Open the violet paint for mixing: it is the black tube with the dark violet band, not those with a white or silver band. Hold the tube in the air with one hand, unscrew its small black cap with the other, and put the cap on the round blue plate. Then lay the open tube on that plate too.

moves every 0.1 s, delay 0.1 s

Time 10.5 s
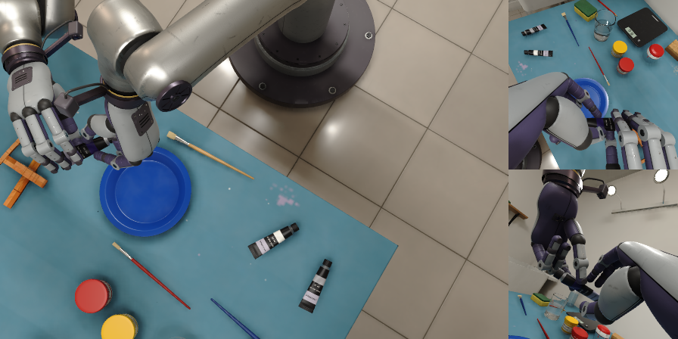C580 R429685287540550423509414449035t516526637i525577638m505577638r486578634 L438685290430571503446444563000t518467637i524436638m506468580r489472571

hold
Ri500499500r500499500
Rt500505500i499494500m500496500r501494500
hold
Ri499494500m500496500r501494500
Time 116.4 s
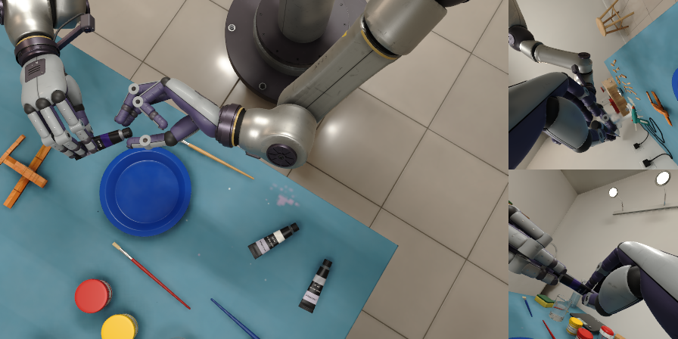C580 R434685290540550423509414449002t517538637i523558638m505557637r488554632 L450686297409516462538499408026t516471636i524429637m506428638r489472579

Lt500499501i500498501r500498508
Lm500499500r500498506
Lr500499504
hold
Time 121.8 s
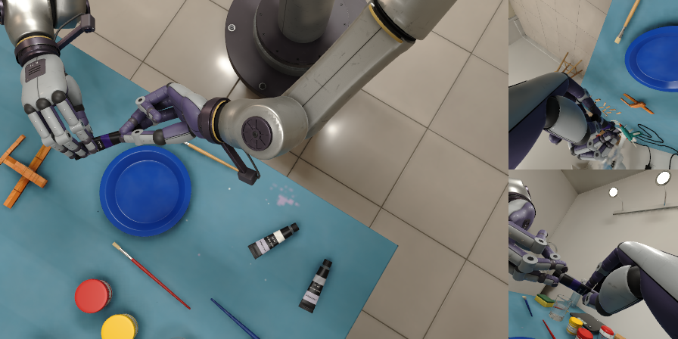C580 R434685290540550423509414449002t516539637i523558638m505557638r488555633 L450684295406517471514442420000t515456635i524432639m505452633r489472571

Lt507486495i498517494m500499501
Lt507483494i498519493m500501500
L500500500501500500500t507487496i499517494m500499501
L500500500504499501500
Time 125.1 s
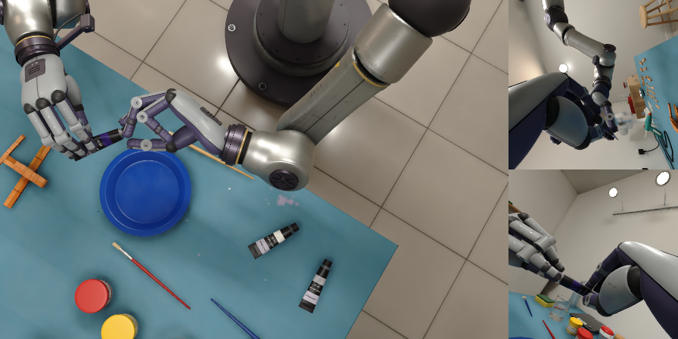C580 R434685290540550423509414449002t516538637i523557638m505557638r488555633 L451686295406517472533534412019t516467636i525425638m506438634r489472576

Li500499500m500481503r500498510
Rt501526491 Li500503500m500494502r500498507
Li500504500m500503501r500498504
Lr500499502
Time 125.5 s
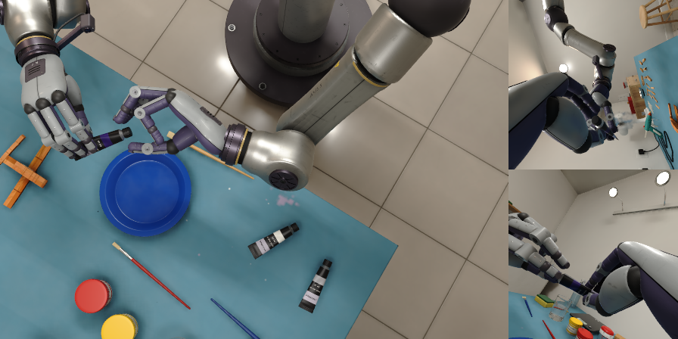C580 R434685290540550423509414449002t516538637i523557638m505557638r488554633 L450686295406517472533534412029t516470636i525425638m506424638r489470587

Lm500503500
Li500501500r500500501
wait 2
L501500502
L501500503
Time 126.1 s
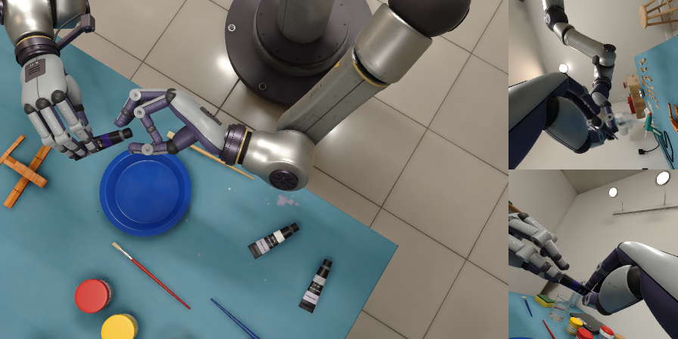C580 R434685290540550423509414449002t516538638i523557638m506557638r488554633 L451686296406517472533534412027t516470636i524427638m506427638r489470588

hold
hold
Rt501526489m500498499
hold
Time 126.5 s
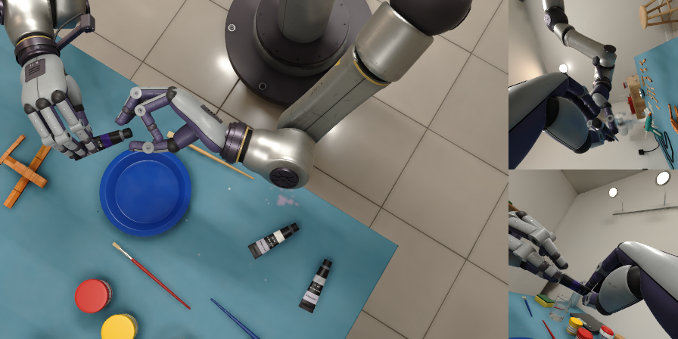C580 R434685290540550423509414449002t516538637i523557638m505557638r488554633 L451686296406517472533534412027t516470636i524427638m506427638r489470588

hold
L500502499499501503500t500496500i500504500m500505500
L501504499498502506500
L501504499499502505500i500504500m500505500
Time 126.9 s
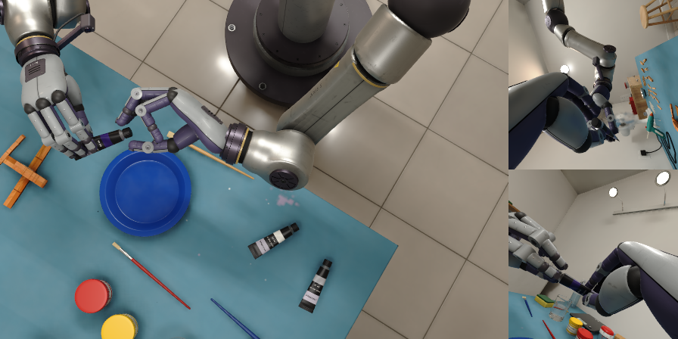C580 R434685290540550423509414449002t516538637i523557638m505557638r488554633 L451686296405512473530534411021t516468636i524430638m506430638r489470588

Lt500497500i500504500m500505500
Lt500497500i500504500m500505500
Lt500497500i500504500m500505500
Lt500497500i500504500m500501500
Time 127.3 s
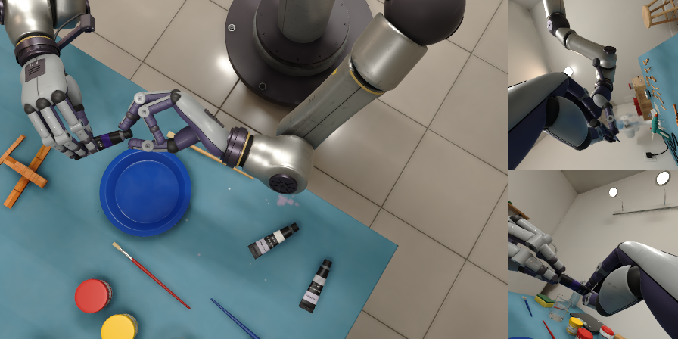C580 R434685290540550423509414449002t516538637i523557638m505557637r488554633 L451686296404511474528535411013t517464636i524434638m506435638r489470588

Lt500497500i500504500
Lt500496500i500504500
Lt500499500i500504500
Li500501500m500502499
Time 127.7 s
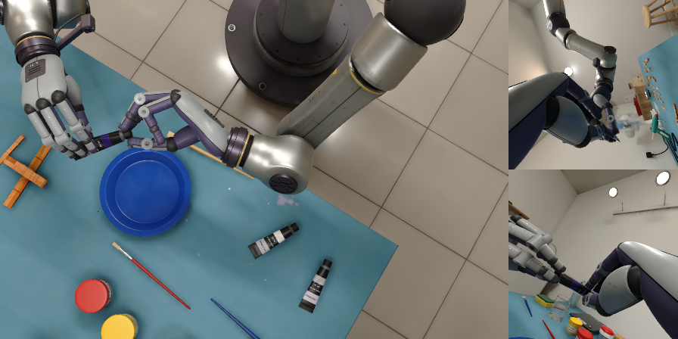C580 R434685290540550423509414449002t516538637i523557638m506557637r488554633 L451686296404511474528535411009t517462637i523438638m506435638r489470588

Lt500495498i500502499m500505498r500500498
L500500500503499501500t501490497i500504498m500506497r500502495
L500500500522497506500m500505498
L500500501542496512500m500505498r500501495
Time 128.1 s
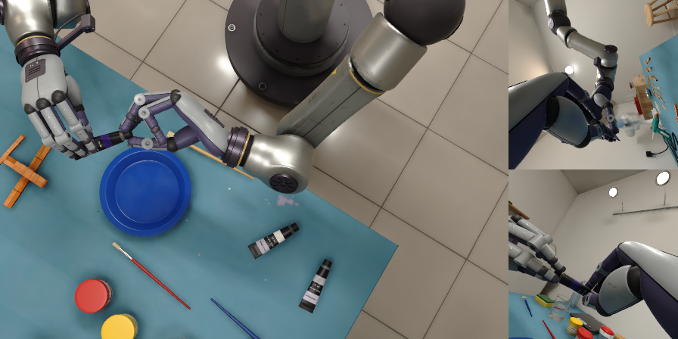C580 R434685290540550423509414449002t516538637i523557638m505557637r488554632 L451686296404511473529547417007t517461636i523439637m506436638r489471584

L500500501551495514500t501491498m500506498r500501495
L500500501549494514500t502490497i500504499m500507497r500501495
Rt501525490i498481491m500499499 L500500501530496509500i500503499r500501495
L500501500511498504500t501490497m500509496r500501495
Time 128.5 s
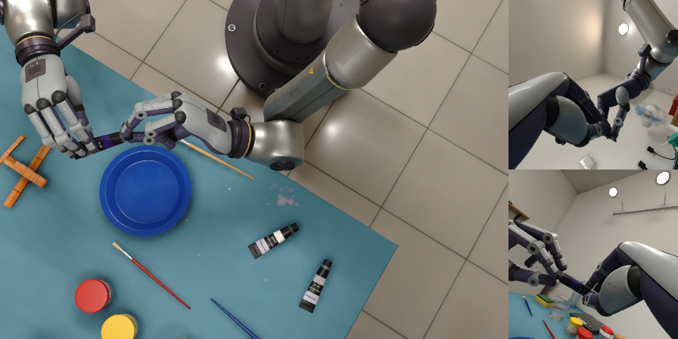C580 R434685290540550423509414449002t517538637i523558638m505557637r488553632 L451686296404511474520591464004t517459636i523442636m505435638r489472578

Lt500491497i500502499r500501495
Lr500500495
Lt500494498i500501500m500507497r500500498
Lt500498499i500500501m500502499r500500501
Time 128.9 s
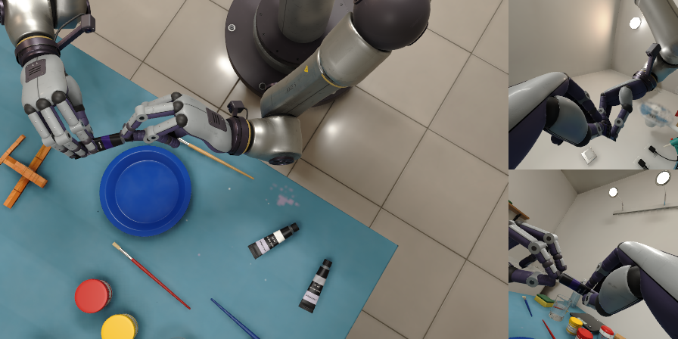C580 R434685290540550423509414449002t517538637i523558638m506557637r488553632 L451686296404511473520592466003t517459636i523443636m505435638r489473572

Lt500501500i500499500m500499500r500500503
Lt500501500i500498500m500499500
Lt500502500i500497500m500499500
Lt500503500i500497500m500498499
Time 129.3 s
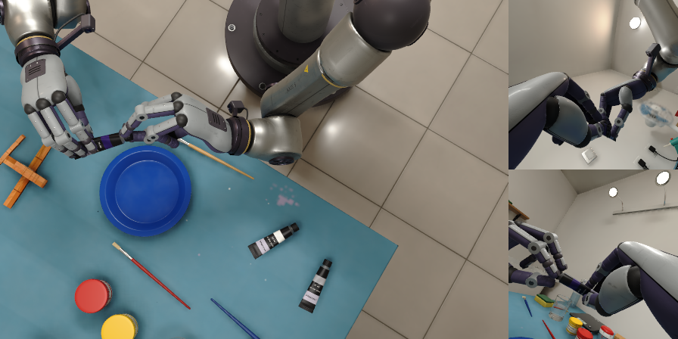C580 R434685290540550423509414449002t517538637i523558638m506557637r488553632 L451686296404511473520592466007t517461636i523441636m505432639r489473575

Lt500506500i501491500m500495499r500500503
Lt500507501i501488501m500493499r500499507
Lt500506501i501485501m500496500r500498509
Lt500504501i501493501m500499500r500497508
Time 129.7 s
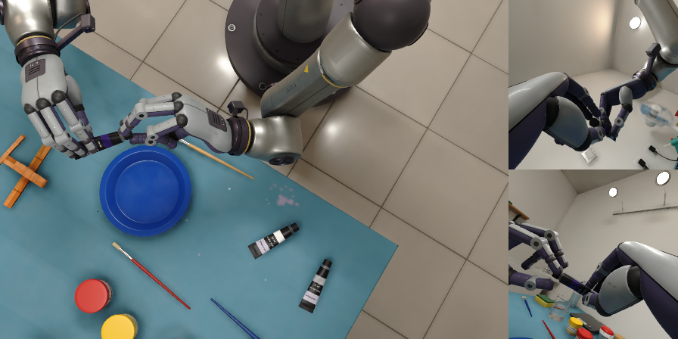C580 R434685290540550423509414449002t517538637i523558638m506557637r488553632 L451686296404511473520592466024t517467637i524429637m505426638r489472581

Lt500503500r500498506
hold
L500500500497501499500r500499502
Rt500525491m500499501 L499500500480502494500
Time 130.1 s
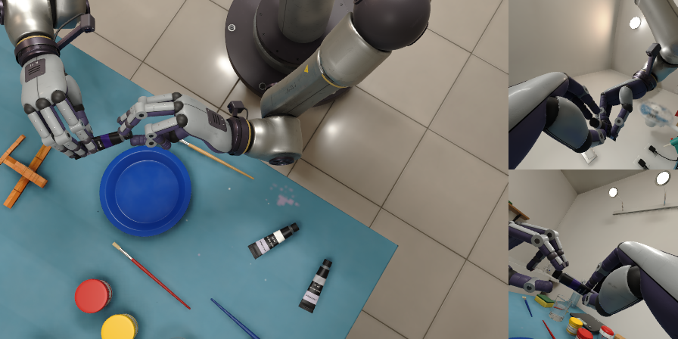C580 R434685290540550423509414449002t517538637i523558638m505557637r488553632 L451686296404511474520591464027t517470637i525426638m505426638r489470587

L500500499461504489500
L501500499453505487500
L501501499452506486500
L500500499451506485500
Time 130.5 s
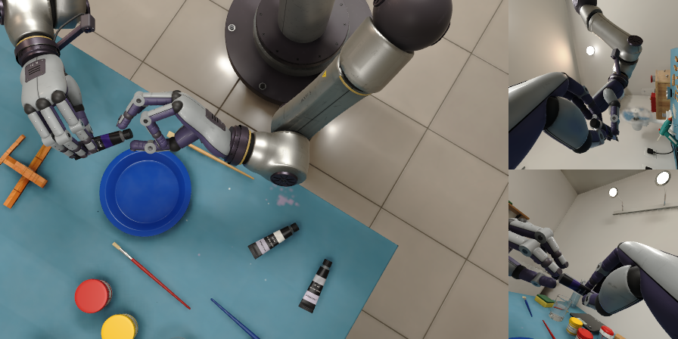C580 R434685290540550423509414449003t517538637i523557638m506557638r488553632 L451686296404510473528547417027t517470637i524426638m506426638r489469588

L501500498451505485500
L501499499452506486500
L500499499452506486500
L500499499452505486500
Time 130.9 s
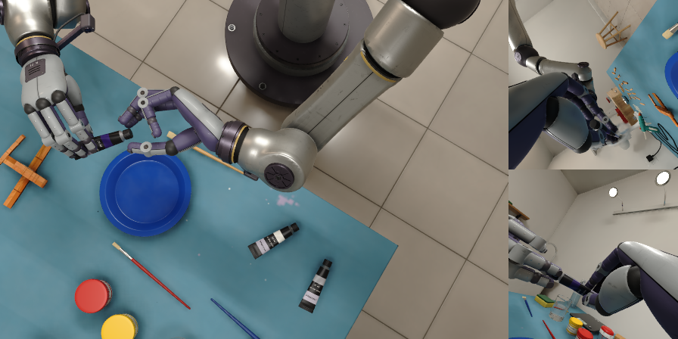C580 R434685290540550423509414449003t517538637i523557638m506557638r488553632 L451686295404510473523472407027t517470637i524426638m505426638r489469588

L500499500452505486500
L500499500452505485500
L500499500455505486500
L500499500472503491500
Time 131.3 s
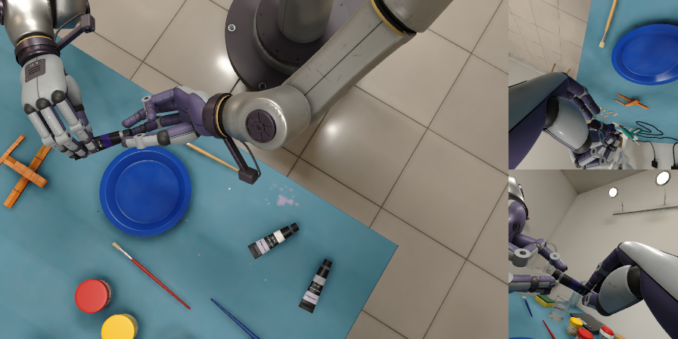C580 R434685290540550423509414449003t517538637i523557638m505557638r488553632 L451686295404510474505415447027t517470637i524426638m505426638r489469588

hold
L500500500499500499500
hold
Rt500526490m500499499 L500500500
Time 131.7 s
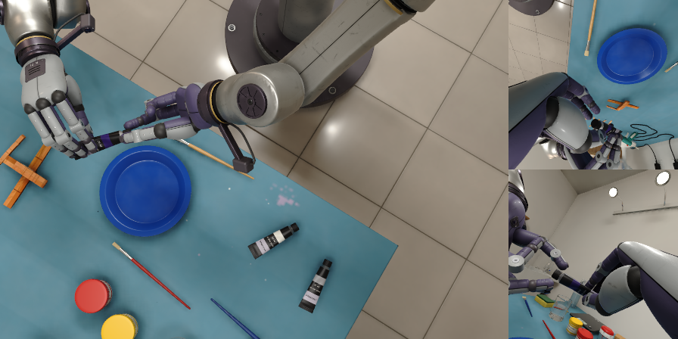C580 R434685290540550423509414449003t517538637i523557638m506557638r488553632 L451686295404511474502411455027t517470637i524426638m505426638r489469588

Lt500498500i500502500m500503500
L498499501501499499500t500496500i500504500m500506500
L497498502501499498500t500496500
L497499501t500496500i500504500m500506500
L499500500t500497500i500504500m500506500
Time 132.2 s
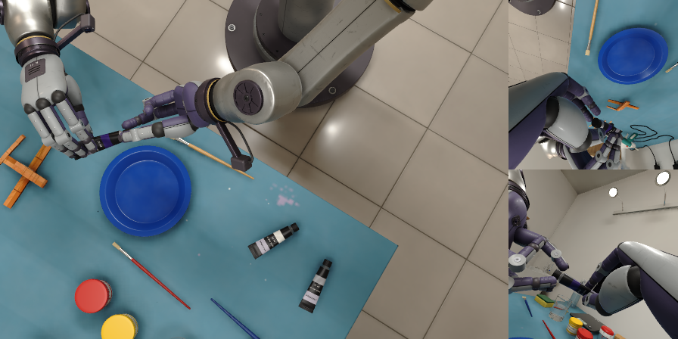C580 R434685290540550423509414449003t516538637i523557638m505557638r488553632 L450685296405513473501411454019t517467637i524430638m506432638r489469588

Lt500497500i500504500m500506500
Lt499497500i500504500m500506499
Lt499496500i500504500m500506500
Lt500501500i500504500m500505500
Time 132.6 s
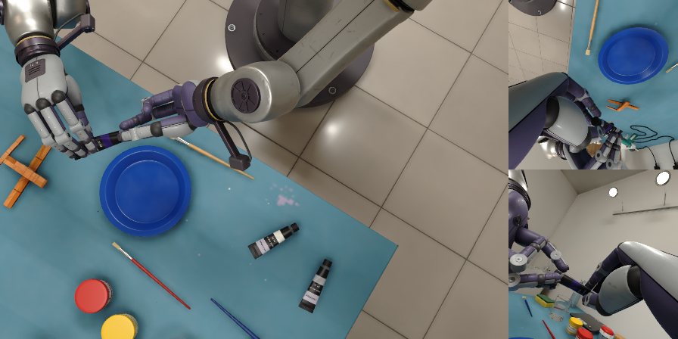C580 R434685290540550423509414449003t516538637i523557638m506557638r488553633 L450686296405513473501411454010t517464637i524435638m505439638r489469588

Lt500497499i500501499m500501499
Lt501490497i500503499m500503498r500501497
Lt502482494i500506497m500505496r500502495
Lt502482494i499508497m500507496
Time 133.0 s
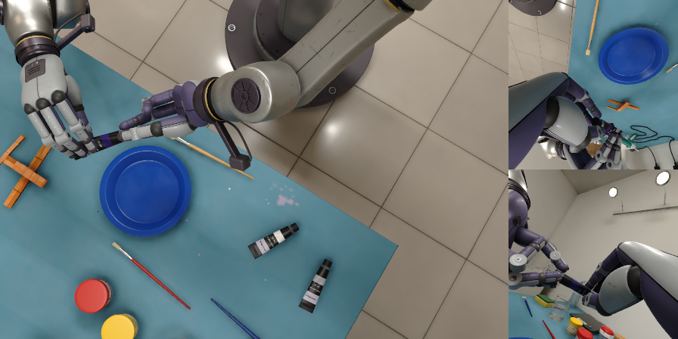C580 R434685290540550423509414449003t516538637i523557638m505557638r488554633 L450686296405513473501411454007t517462636i524435638m505441638r489470586

Li499510497m500508496r500501495
Lr500501495
Lm500506497r500501495
Li499511496m500504498r500501495
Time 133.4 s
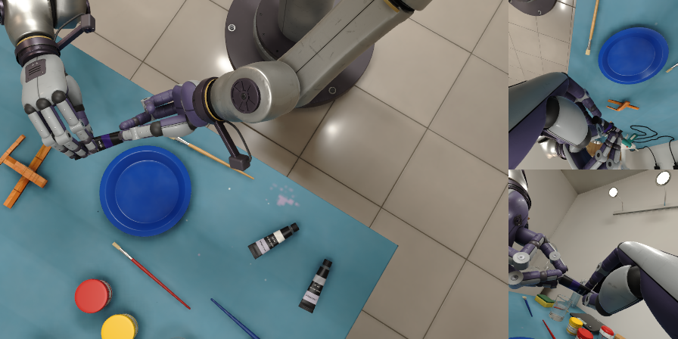C580 R434685290540550423509414449003t516538637i523557638m505557638r488554633 L450686296405513473501411454004t517460636i524435638m505445636r489471580

Lm500502499r500501495
L501501499503499501500t501486495i499510496r500501495
L501501498508499502500m500501499r500500495
L501501498514498504500t502487496
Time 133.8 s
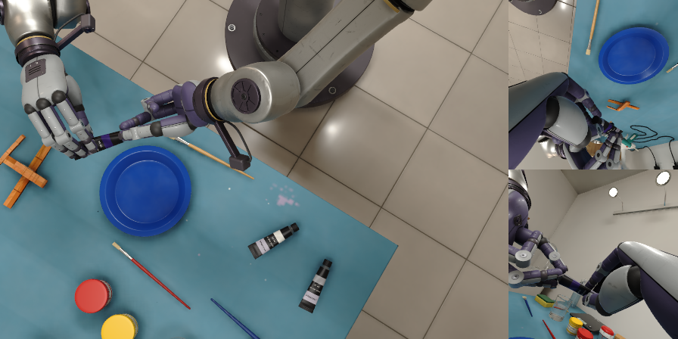C580 R434685290540550423509414449003t516538637i523557638m505557638r488554633 L450686296405513473502413451004t516460636i524435638m506445636r489473574

L501501499518497505500r500499497
L500501500513498504500t502488496i499509497
hold
Lm500502499
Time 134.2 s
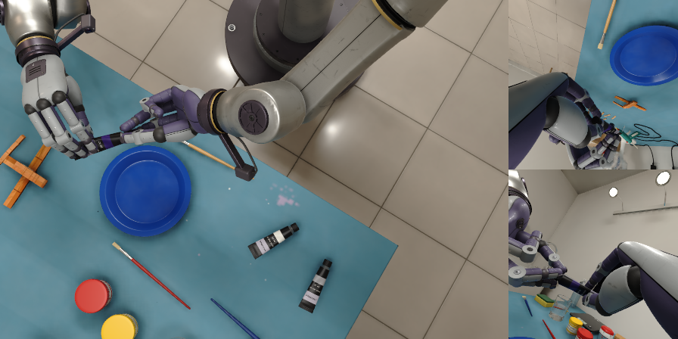C580 R434685290540550423509414449003t516538637i523557638m505557638r488554633 L450686295405513472508424436005t516461636i524435637m505443636r489472571

hold
L500500500501500500500t503486496i499510497m500503499
L500500499504500501500t503485495i499510496m500504499
L501501499508499502500t503484495i499511496
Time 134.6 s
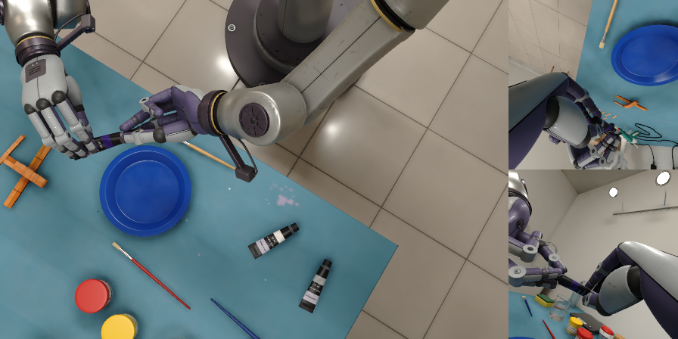C580 R434685290540550423509414449003t516538637i523557638m505557638r488554633 L450686295405513473509426433005t516461636i524436638m505443636r489472571

L500501500512498504500m500505498
L500501500514498504500t503483494
L500501499510498503500t504483494
hold
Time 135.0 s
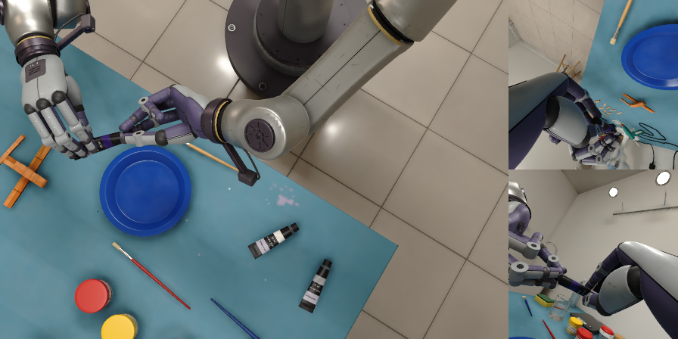C580 R434685290540550423509414449003t516538637i523557638m506557638r488554633 L450686295405513473514439422005t514461636i524436637m506443637r489472571

hold
hold
L500500500504499501500t506480493i499512496m500507497
L500500500508499502500t507479492i499513495
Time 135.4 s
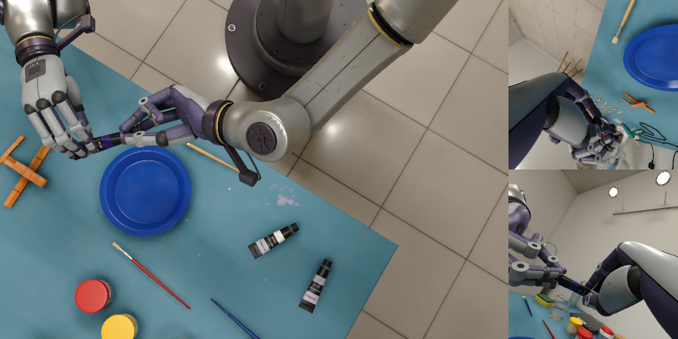C580 R434685290540550423509414449003t516538637i523557638m505557638r488554633 L450686295405513473515441421004t514461636i524436638m506443637r489472571

L500501499511499503500
L500501499512498504500t507479492
L500501500508498503500
hold
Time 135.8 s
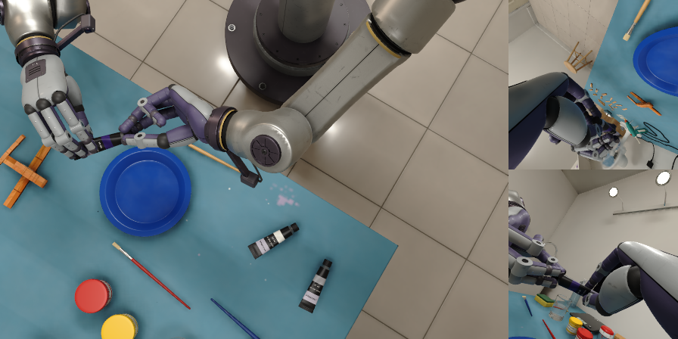C580 R434685290540550423509414449003t516538637i523557638m505557638r488555633 L450686295405513473519453414003t514460636i524436638m506444636r489472571

L500500500501500500500
hold
Rt502526490i499482492m500498499
L500501499
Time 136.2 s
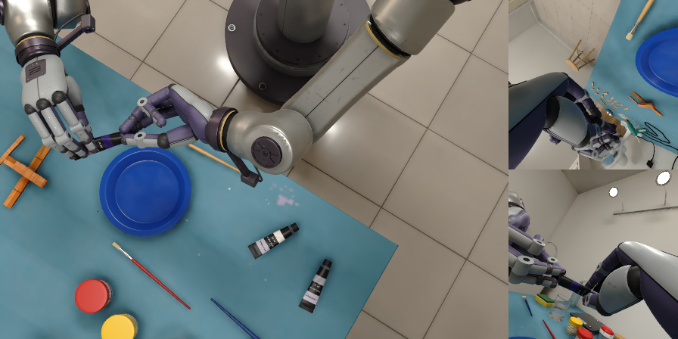C580 R434685290540550423509414449003t516538637i523557638m505557638r488555633 L450686296405513473518454413003t514460636i524436638m506445636r489472571

L501502499504499501500
L501502499508499502500t508479492i499514494m500504498
L500502500511498503500
L500502500512498503500
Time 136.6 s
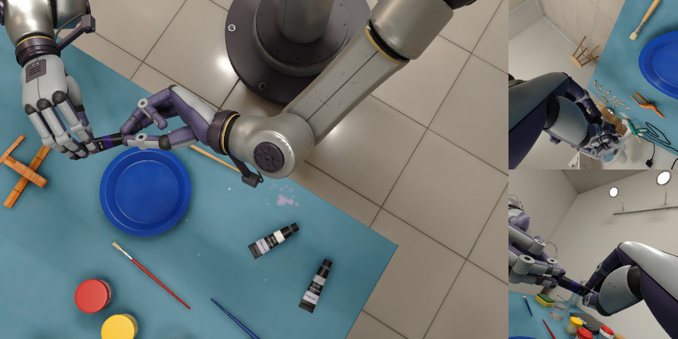C580 R434686290540550423509414449003t516538637i523557638m506557638r488555633 L450686295405513473520461410003t514460636i524436638m506445636r489472571

L500501500508499502500
L500501500t510479492
hold
hold
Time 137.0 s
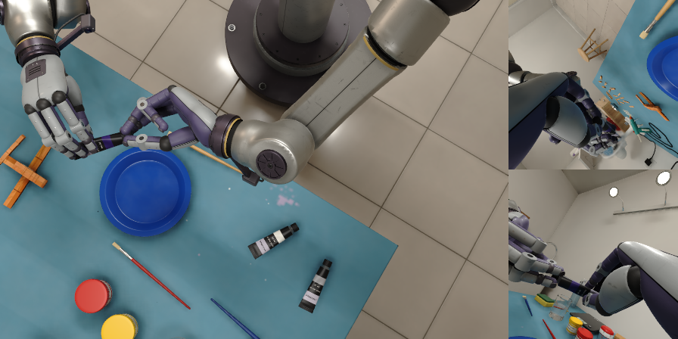C580 R434686290540550423509414449003t516538637i523557638m505557638r488555633 L450687295405513473522469407003t514460636i524436637m505445636r489472571

L500501500504499501500t510476490i499516493m500504498
L500501500508499502500t510475490i499517493m500505498
L500501501511498503500t511475490
L500501501512498503500
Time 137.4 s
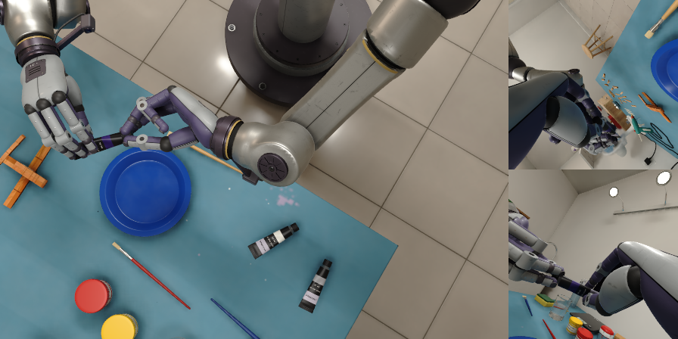C580 R434686290540550423509414449003t516538637i523557638m505557638r488556633 L450686295405513472525479405002t514459636i524436637m505446636r489472571

L500502501508499502500
Rr501492496 L500502500504500501500i498519492m500502499
hold
hold
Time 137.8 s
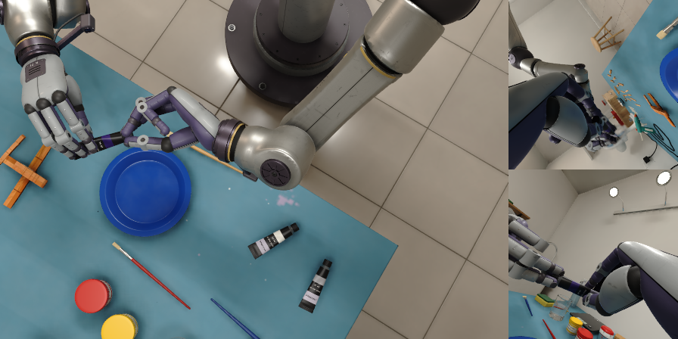C580 R434686290540550423510414449003t516538637i523557638m506557638r488556633 L450687295405513473526487404001t515459636i524435638m506447635r489472571

L500500501504499501500
L500500501508499502500m500501500
L500501501511499503500
L500501501512499504500
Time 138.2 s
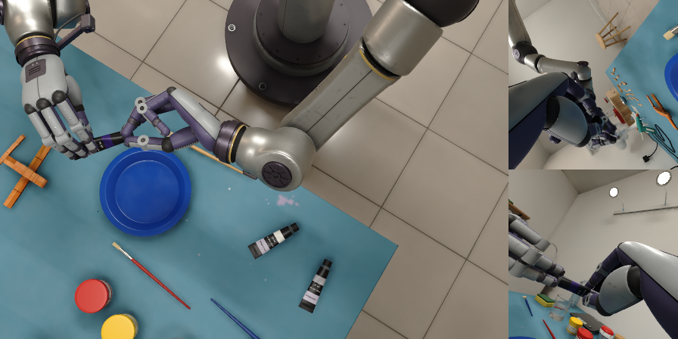C580 R434685290540550423510414449003t516538637i523557638m506557638r488556633 L450687295405513473527496404001t515459636i524435638m505447635r489472571

L500501502508499503500
L500501501
Lt512476490i498520492
hold
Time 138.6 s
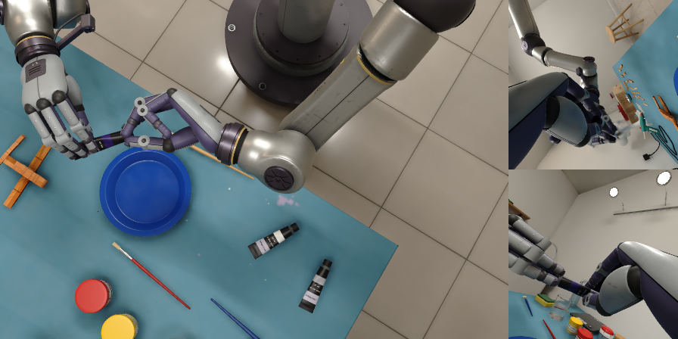C580 R434685290540550423510414449003t516538637i523557638m506557638r488556633 L450687295405513472528504404001t514458636i524435638m506447636r489472571

Lt510482493i499515494m500501500
L500499501t503494498i499506498m500501500
L500497501t500501500i500500499m500499500
L500497501t500502500i500499500m500498500
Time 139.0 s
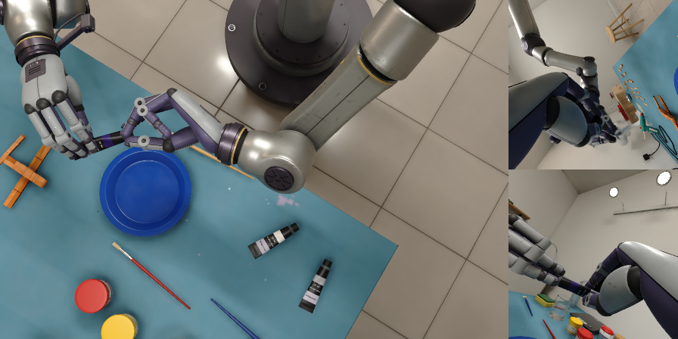C580 R434685290540550423510414449003t516538637i523557638m506557638r488556633 L450686296405513473528504404002t513459636i524434638m505447636r489472571

L500497500t501502500i500498500m500497500
Rt503526490i499483492 L501499501t501502500i500498500m500497500
L502501501t502505500i501495500m500492500r500500503
L501502500496501499500t502511500i501492500m500484501r500499509
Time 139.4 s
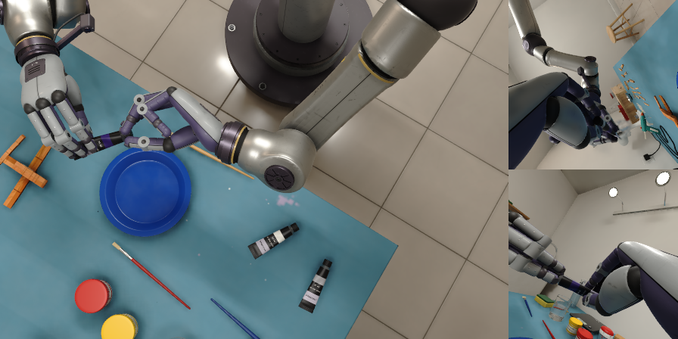C580 R434685290540550423509414449003t516538637i523557638m506557638r488555633 L451686296405513473528504404010t514463636i524431638m505442636r489472571

L500501500489502496500t503510501i501495500m500484502r500499512
L500500500475503492500t501505501i500499500m500488502r500498512
L500499500462505489500t501500501m500496501r500498508
L500499499455506487500r500499505
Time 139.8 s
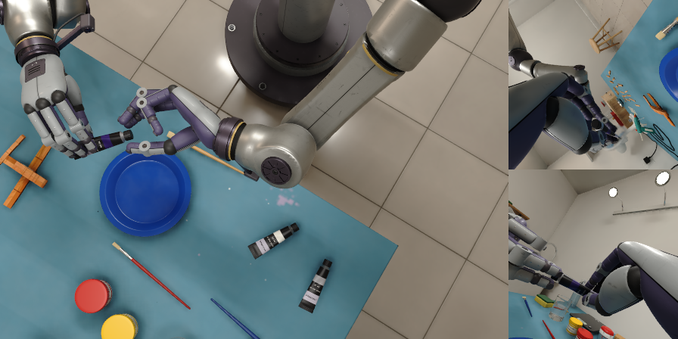C580 R434685290540550423509414449003t517538637i523557638m505557638r488553632 L451686296405513473522467408028t516471637i524427638m505426638r489470585

L500499499455506487500r500499503
L500498500455506487500
L500498500459505487500
L500499500474503491500
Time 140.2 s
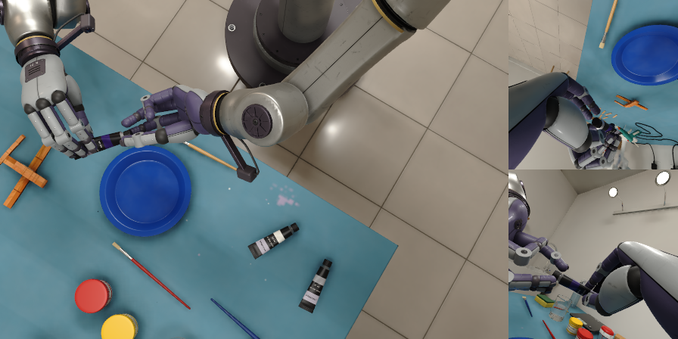C580 R434685290540550423509414449003t517538637i523557638m506557638r488553632 L451686296405512473504415447027t517470637i524427638m505427638r489469588

hold
hold
L501500500500500500500
hold
